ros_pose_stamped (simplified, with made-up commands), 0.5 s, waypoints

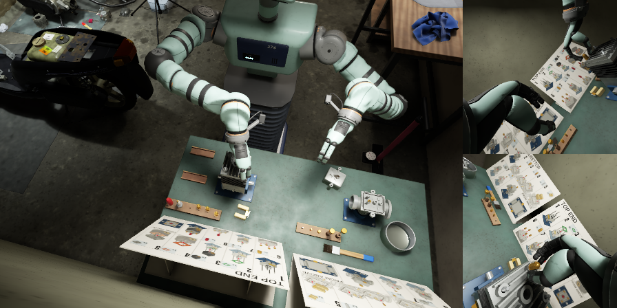R 594 38 205, 0 -1 -100, 93 37 0, 21, tips 13 22 104, 20 56 105, 6 56 105. L 508 260 242, 41 -13 -90, -86 26 -43, 37, tips 12 -14 105, 17 -64 105, 4 -64 106. Base. Camera 933 93 969, -45 -12 -89, -24 97 -1
right_pose: {position: {x: 0.5941, y: 0.0384, z: 0.2051}, orientation: {x: 0.562, y: 0.827, z: -0.002, w: 0.003}}
right_gripper: {position: 0.0214}
right_thumb: {thumb_x: 0.0128, thumb_y: 0.0224, thumb_z: 0.1040}
right_index: {index_x: 0.0199, index_y: 0.0564, index_z: 0.1054}
right_middle: {middle_x: 0.0056, middle_y: 0.0564, middle_z: 0.1053}
left_pose: {position: {x: 0.5081, y: 0.2597, z: 0.2416}, orientation: {x: -0.581, y: 0.783, z: -0.180, w: 0.130}}
left_gripper: {position: 0.0372}
left_thumb: {thumb_x: 0.0124, thumb_y: -0.0143, thumb_z: 0.1048}
left_index: {index_x: 0.0172, index_y: -0.0641, index_z: 0.1055}
left_middle: {middle_x: 0.0036, middle_y: -0.0642, middle_z: 0.1055}
base: {forward: 0.0000, left: 0.0000, turn_left: 0.000}

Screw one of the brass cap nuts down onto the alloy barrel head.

right_pose: {position: {x: 0.5959, y: 0.0377, z: 0.2048}, orientation: {x: 0.279, y: 0.960, z: 0.002, w: 0.001}}
right_gripper: {position: 0.0114}
right_thumb: {thumb_x: 0.0129, thumb_y: 0.0277, thumb_z: 0.1040}
right_index: {index_x: 0.0199, index_y: 0.0523, index_z: 0.1045}
right_middle: {middle_x: 0.0056, middle_y: 0.0518, middle_z: 0.1045}
left_pose: {position: {x: 0.5082, y: 0.2596, z: 0.2416}, orientation: {x: -0.581, y: 0.783, z: -0.180, w: 0.131}}
left_gripper: {position: 0.0371}
left_thumb: {thumb_x: 0.0123, thumb_y: -0.0143, thumb_z: 0.1048}
left_index: {index_x: 0.0172, index_y: -0.0642, index_z: 0.1054}
left_middle: {middle_x: 0.0036, middle_y: -0.0643, middle_z: 0.1055}
